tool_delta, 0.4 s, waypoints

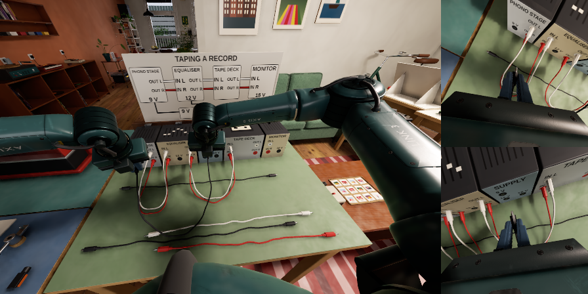R -46 355 413, -4 91 42, 100 2 7, 11. L -262 330 320, -16 91 39, 93 0 37, 11. Base. Camera 480, 0 62 79, 100 0 0

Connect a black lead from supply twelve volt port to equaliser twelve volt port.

R501488579503500494489 L514541522488500524489 B500500500
